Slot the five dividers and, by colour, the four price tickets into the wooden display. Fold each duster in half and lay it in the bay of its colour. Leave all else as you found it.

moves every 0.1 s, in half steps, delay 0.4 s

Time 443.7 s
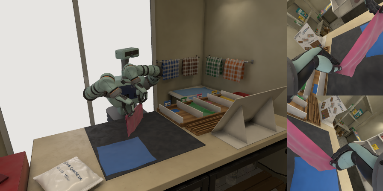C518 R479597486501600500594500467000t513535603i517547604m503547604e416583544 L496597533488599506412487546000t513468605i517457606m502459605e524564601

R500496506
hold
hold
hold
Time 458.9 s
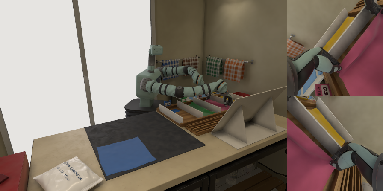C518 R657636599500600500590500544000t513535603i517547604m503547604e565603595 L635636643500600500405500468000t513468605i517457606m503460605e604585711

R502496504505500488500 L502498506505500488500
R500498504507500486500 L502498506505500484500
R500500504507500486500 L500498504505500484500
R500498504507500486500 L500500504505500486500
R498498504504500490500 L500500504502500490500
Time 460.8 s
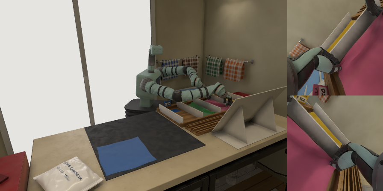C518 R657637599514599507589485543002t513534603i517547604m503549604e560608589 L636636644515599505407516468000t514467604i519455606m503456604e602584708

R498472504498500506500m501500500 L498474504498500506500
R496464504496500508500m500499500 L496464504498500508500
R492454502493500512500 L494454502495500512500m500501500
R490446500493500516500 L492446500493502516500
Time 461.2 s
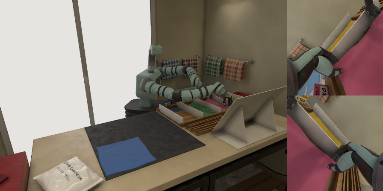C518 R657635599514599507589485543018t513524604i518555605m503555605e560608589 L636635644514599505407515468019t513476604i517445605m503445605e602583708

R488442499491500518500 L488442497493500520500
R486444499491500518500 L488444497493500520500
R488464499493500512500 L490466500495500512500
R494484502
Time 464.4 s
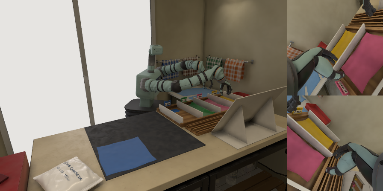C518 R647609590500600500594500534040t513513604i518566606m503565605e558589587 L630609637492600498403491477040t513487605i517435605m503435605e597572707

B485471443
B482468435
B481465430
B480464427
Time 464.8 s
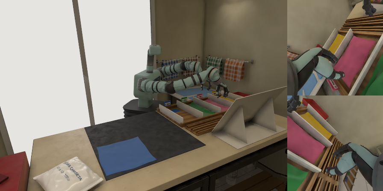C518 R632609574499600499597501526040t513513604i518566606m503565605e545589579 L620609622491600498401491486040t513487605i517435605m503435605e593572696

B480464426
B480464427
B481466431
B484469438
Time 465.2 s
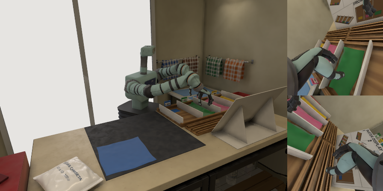C518 R591609540500600500600500506040t513513604i518566606m503565605e509589564 L588609589491600500401491506040t513487605i517435605m503435605e579572669

L504496508 B486473447
B489479458
B492485469
B495491481
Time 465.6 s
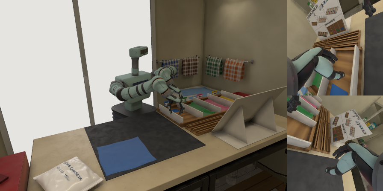C518 R540609514500600500599500484040t513513604i518566606m503565605e465589556 L548609563492600502404492528040t513487605i517435605m503435605e557572643

B498495493
R504496504500502500500 B501493498
B503484496
B504474493
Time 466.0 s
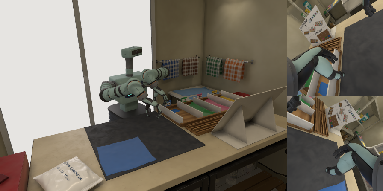C518 R510609505500600500596500472040t513513604i518566606m503565605e439589556 L524609553492600503408492539040t513487605i517435605m503435605e541572630

B504464491
B505455488
B506448485
B506443484
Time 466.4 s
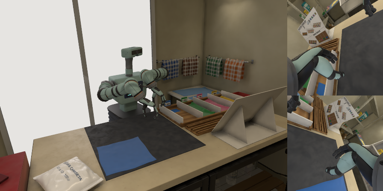C518 R506609502499600500595501470040t513513604i518566606m503565605e432589553 L521609550491600503409491541040t513487605i517435605m503435605e535572625

B506439483
B507436482
B507436482
B507437482
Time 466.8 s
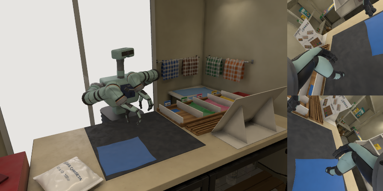C518 R481609486500600500594500466040t513513604i518566606m503565605e413589542 L498609533492600503411492544040t513487605i517435605m503435605e519572610

B507439482
B506444484
B505449486
B505457488
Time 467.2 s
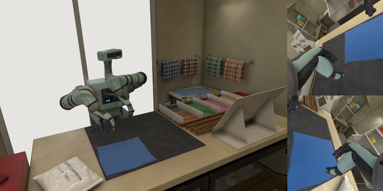C518 R449609467500600500592500461040t513513604i518566606m503565605e384589527 L468609512492600504413491549040t513487605i517435605m503435605e494572589

B504466490
B503475493
B502485496
hold
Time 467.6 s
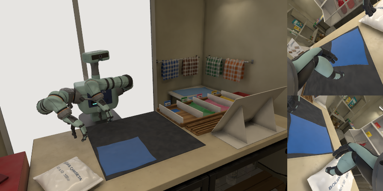C518 R421609451500600500590500457040t513513604i518566606m503565605e358589514 L442609496493600504416492553040t513487605i517435605m503435605e471572571

hold
R512496509498504500500 L518496507498502500500 B500500500
R514498507498508500500 L524498501498506498500
R512500503500510500500 L526502497500508498500
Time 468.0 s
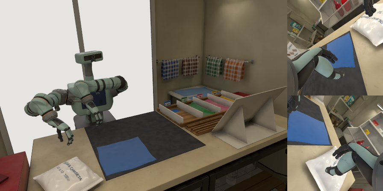C518 R409609446500600500589500455040t513513604i518566606m503565605e346589509 L431609490493600505417492555040t513487605i517435605m503435605e461572563

R514500505500510500500 L530502497500508498500
R520500507498510500500 L536500498498508498500
R526500511498512500500 L544500500496510498500
R530502511500514498500 L548502500496510498500
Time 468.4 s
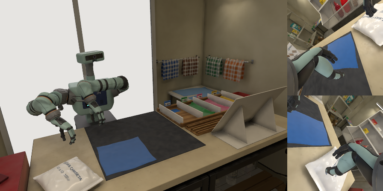C518 R412609447500600500588500452040t513513604i518566606m503565605e346590509 L436609491494600504418492557040t513487605i517435605m503435605e462572563

R530502511500514500500 L550504498498510498500
R530504511498516500500 L550506494498512498500
R531508511498518498500 L554508493498514496500
R535510514500518498500 L560510493496516496500
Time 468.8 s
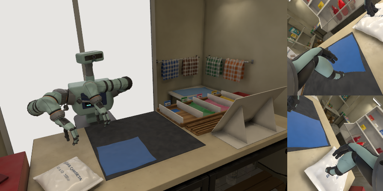C518 R417610448500600499583499444040t513513604i518566606m503565605e347589509 L444610489496600503422495563040t513487605i517435605m503435605e470574564

R537508516498520498500 L562512495496518498500
R541512518498522500500 L566514493496518498500
R543516520498522498500 L566516491496518498500
R541520520498522498500 L566520491496520498500
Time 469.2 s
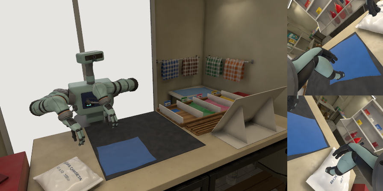C518 R424612449501600499575499434040t513513604i518566606m503565605e350590509 L456612487498600502429498570040t513487605i517435605m503435605e479577566

R539524520498520500500 L562524491494520498500
R537524518498520500500 L558526491494518498500
R535524518498518498500 L555526491496516498500
R533526516498516498500 L549526490496514498500
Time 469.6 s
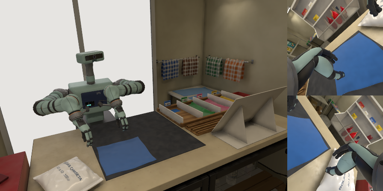C518 R433616453502600498563497422040t513513604i518566606m503565605e354590509 L471616485500600499440501580040t513487605i517435605m503435605e490583569

R529526513496514498500 L543526490496512498500
R526528511496512500500 L539526490496510498500
R526528511498512500500 L535528490498510498500
R522526509498510498500 L531528489498508500500
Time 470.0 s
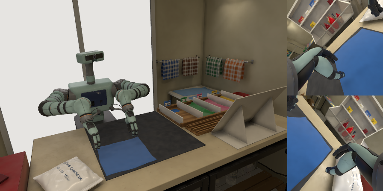C518 R441622456502600496551496414040t513513604i518566606m503565605e361591510 L484623482502600496451504587040t513487605i517435605m503435605e498589573

R516526507498508498500 L522528493498506500500
R510526504 L512526497498504500500
R502526504 L506524500
R500526504500502500500 L502524502
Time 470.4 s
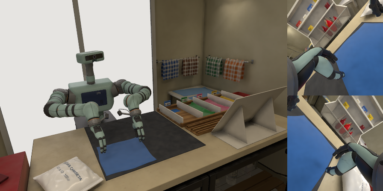C518 R447629458502600494542494409040t513513604i518566606m503565605e367594511 L492630479502600495459506591040t513487605i517435605m503435605e500594575

R498524502e506508502 L498526502
R498520502 L498520502
R498514502 L498512502
R498510504 L498510504
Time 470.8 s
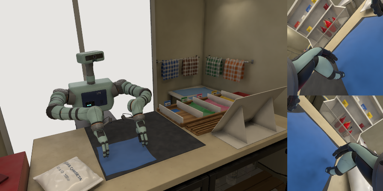C518 R450636458502600494539493408040t513513604i518566606m503565605e370597511 L496636478502600494461507592040t513487605i517435605m503435605e501599575

R498508504 L498508504
hold
L498500504
hold
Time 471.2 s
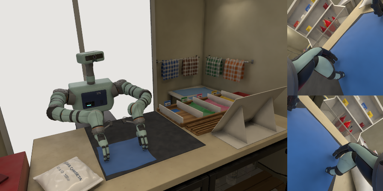C518 R450641458502600494539493408040t513513604i518566606m503565605e370599511 L496641478502600494461507592040t513487605i517435605m503435605e501601575

hold
R498498500 L500500500
L500500498t500502500
R500498498 L500500496
R502498494 L502500496
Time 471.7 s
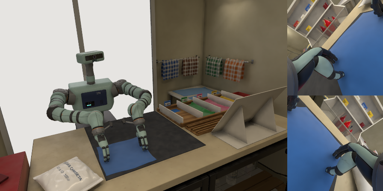C518 R450641458502600494539494408039t513513604i518566606m503565605e370599512 L495641478502600494461507592039t512486605i517435605m503435605e501602575

R502498494 L502500496t501499500
R502498494 L502500494
R502498494 L502500494
R502498494 L502500494t501495499
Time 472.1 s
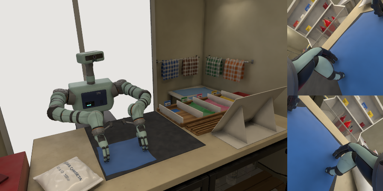C518 R450641458502600494539494408041t513512604i518566606m503565605e370600512 L496641477502600494461506592042t512489605i517435605m503435605e500602575

R502498494t500502500 L504500492t501494499
R500498494 L502500494t501493499
R500498496t500503500 L502500496t501493500
R500498498 L500498496
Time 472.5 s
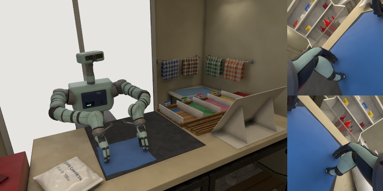C518 R451641456502600494539494408041t513512604i518566606m503565605e372600512 L496641476502600494461506592044t512491605i517435605m503435605e499602574

L500498498t501493500
hold
Rt500503500
hold
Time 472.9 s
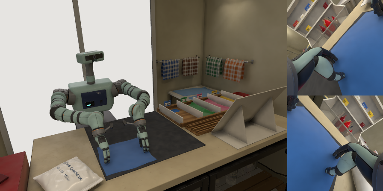C518 R451641455502600494539494408041t513512604i518566606m503565605e374600513 L497642475502600494461506592042t513489604i517435605m503435605e497602573

Lt500496500
hold
hold
L500500500504500500500
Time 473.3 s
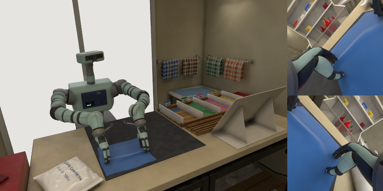C518 R451641455502600494539494408040t513513605i518566606m503565605e374600513 L497642474502600494461506592039t513486604i517435605m503435605e497602572

L500500500508500502500t500497500
Rt500501500 L500498500510500504500
L500498502510500504500
L498498506508500502500t500500501
L496498508506500502500t500502500
L496498510t500503500
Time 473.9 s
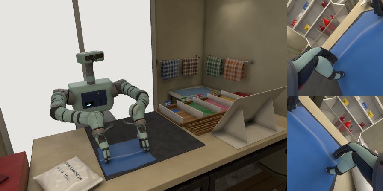C518 R451641455502600494539494408039t513514605i518566606m503565605e374600513 L497642474501600497461503592038t513486604i517435605m503435605e495602571

L496500510
L495500512m501502500
Rt500501500 L495500512t500501500
L498500510m501504500
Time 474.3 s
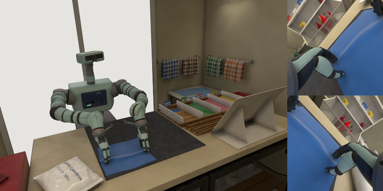C518 R451641455502600494539494408040t513513605i518566606m503565605e374600513 L497642474498600503461496592038t513484605i517434605m503433605e492601569

L498500508
hold
L498500506m500505500
Lm499505500
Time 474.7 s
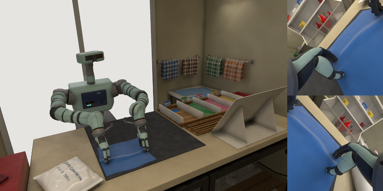C518 R451641455502600494539494408040t513513605i518566606m503565605e374600513 L496642476498600503461496592041t513487605i517434605m504432605e494601570

hold
L498500504
hold
hold
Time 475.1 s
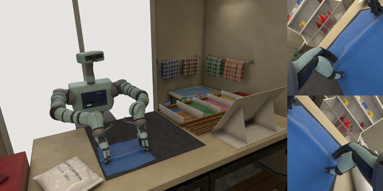C518 R451641455502600494539494408040t513513605i518566606m503565605e374600513 L496642477498600503461496592041t513487605i517434605m504433605e495601571

R500496502 L498500504496500498500
R498492502t499501499 L498500506492500496500
R498490506 L500498506490500496500
R495490512t500499500 L498498506488500495500
R495494512 L496498508490500498500m500501500e514500511
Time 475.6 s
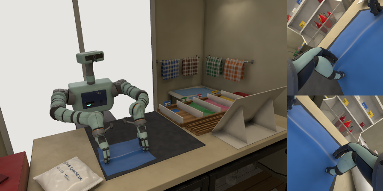C518 R451641455502600494539494408040t513513605i518566606m503565605e374600513 L496642477498600503461496592040t513487605i517434605m503434605e495601571

R496500510 L498500510494500498500m500498500
R496504506 L498500508
R498506502 L498500508
L498500506t499504500m500499500
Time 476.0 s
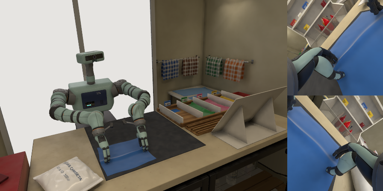C518 R451640455502600494539493408039t512514604i518566606m503565605e373599512 L496642477502600496461504592039t513487605i517434605m503437605e499602574

L500500502
R500498500 L500500498t499506500
R500498496 L500500494
R502498494 L502500492t499505500
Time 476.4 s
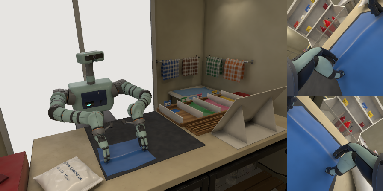C518 R451641456502600494539493408040t512513604i518566606m503565605e372600512 L496642478503600494461507592036t513484604i517434605m503435605e501601575

R502498492t500502500 L504500492498500500500
R502498494 L504500492
R502498494 L504500492
R502498492 L504500492t499496501
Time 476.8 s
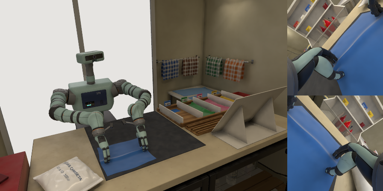C518 R451641456502600494539494408041t512512604i518566606m503565605e373600512 L496642477503600494461507592040t513487604i517434605m503435605e500601574

R502498492 L504500492t499494501
R502500496t501502500 L502500492t499492501
R502500498 L502500494t499490500
R500498498t501502500 Lt500489500
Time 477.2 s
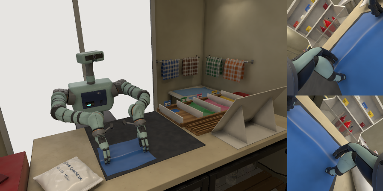C518 R451641454502600494539494408040t512512605i518566606m503565605e375600513 L497641475502600493461507592047t513494604i517434605m503435605e498602573

Lt500489499
Lt501490499
Lt501490499
hold
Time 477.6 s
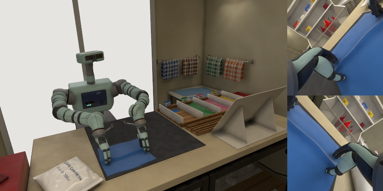C518 R452641452502600494539494408041t512512605i518566606m503565605e377600514 L497641473502600494461507592046t512493605i517434605m503435605e496601572

L500500502t501494499
Rt500502500
Lt501497499
Lt501499500
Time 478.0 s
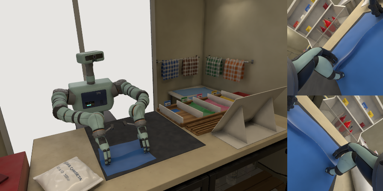C518 R452641452502600494539494408040t513513605i518566606m503565605e377600514 L497641473502600493461507592039t512486604i517434605m503435605e496601572

Lt501500500
R498496502 Lt501500500
R498492502498500500500 Lt501501500
R498488506 Lt501502501
R496488510496500498500t500499500
R493492514 Lt501502501
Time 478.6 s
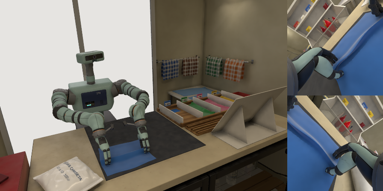C518 R452641452502600494539494408040t513513605i518566606m503565605e377600514 L498642473502600493461507592036t513483604i517434605m503435605e496602572

R491496518 Lt501503500
R491498518 Lt501504500
R493500516
R495502512 Lt501505500
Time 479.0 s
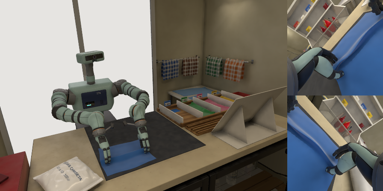C518 R452640453503600492539492408039t513514605i518566606m503565605e375599513 L498642473502600493461507592037t513484604i517434605m503435605e496601572

R496506508 Lt501505501
R498506504498500500500 Lt501506501
R498502500
R500500500
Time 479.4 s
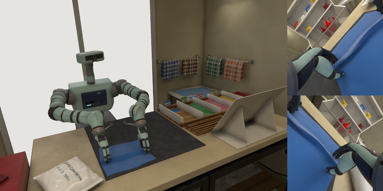C518 R451640456503600492539491408039t513513605i518566606m503565605e371599512 L498642473502600493461507592037t513484604i517434605m503435605e496601572

R500500498 Lt500506500
R502500494
R502500492
R502500492
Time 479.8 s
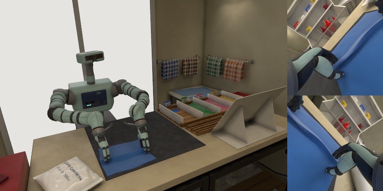C518 R450641456503600491539490408040t513513605i518566606m503565605e371600512 L498641473503600493461507592038t513486605i517434605m503435605e496601572

R502500492t500504500
R502500492t500505500 Lt500506500
R502500494t500506499
R502500494t500507499
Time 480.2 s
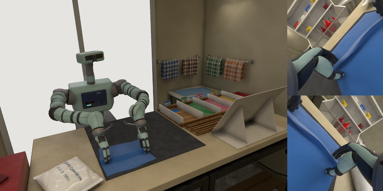C518 R451641455503600491539491408043t513510605i518566606m503565605e373600512 L498641473503600493461507592040t513487604i517434605m503435605e496601572

R502500492
R502500492t500506500 Lt500504500
hold
R500500498
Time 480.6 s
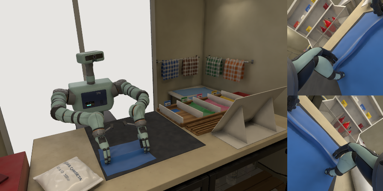C518 R452641453503600491539491408043t512510605i518566606m503565605e375600513 L498641473503600493461507592040t513488604i517434605m503435605e496601572

R498500498t501505500
hold
Lt499503501
hold
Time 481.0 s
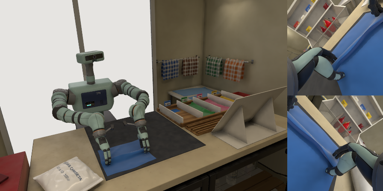C518 R453641452503600491539491408040t512513604i518566606m503565605e377600514 L498641473502600493461507592041t513488604i517434605m503435605e496602572

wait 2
R500492500 L498492502
R500482500t501504499 L498484502
R498476502t500500499 L498478502t500500499
R496474506t500502500i500496500m500497500 L498474504t500498499i500503500m500503500
R496474508t499503501i500494500m500495500 L496472508t500492499i500508500m500505500
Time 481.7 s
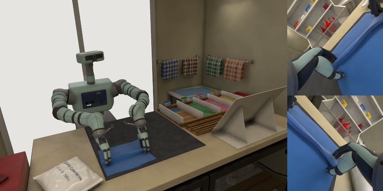C518 R453641451503600491539491408040t513513605i518566606m503565605e377600514 L497641473502600493461507592040t513488605i517434605m503435605e496601572

R496476510i500494500m500495500 L494474510t500488500m500505500
R491480520t500504500i500494500m500495500 L489478520498500500500m500505500
R487482531t500504500i500495500m500495500e470488491 L487482531t500496500i500504500m500505500
R482486539498500498500t500504499i500496499m500499500 L484488541496500498500t500501500i501500500m500501500
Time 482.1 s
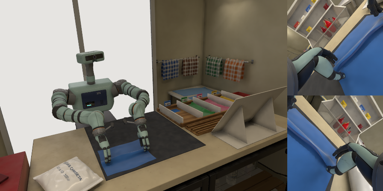C518 R453638451503600491539490408036t513517604i518565606m503565605e377598514 L498638473502600493461507592041t513489605i517435605m503435605e496600572

R482492543496500498500t501515496i500490497m500495498 L482492545496500498500t501492498i500506499m500503499
R480498545t500503499i500497499m500498499 L480498545496500500500t500498500i500501500m500502500
R482500545498500500500t501509497i500493498m500496499 L480502543496500500500t501493498i500505499m500503499
R484502539t499493502i500505502m500500501 L484502537498500498500t501484495i500510497m501507498
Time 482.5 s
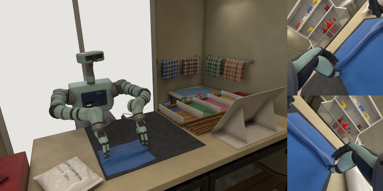C518 R451634455503599490539490408024t513521605i518557606m503558605e372596512 L496634476503600492461509592024t513479605i517442605m503442605e500598575

R487504531500500500500 L487504531498500500500t500502501i500499501m500500501
R489508524 L489508526m500498501
R491512518t500497501i500502500 L491512520e506500506
R493516514 L493516514i500497500
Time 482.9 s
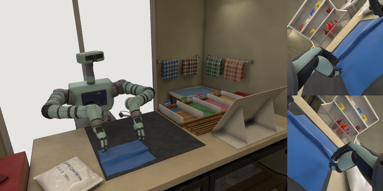C518 R447633464505599487539486409011t513529603i518551604m503555604e363595510 L492633485505599488461513591017t513475604i518446605m503445605e508598582

R493518512 L493518512
R494518510 L496520510
R496516506 L496516506
R498514504 L498512504
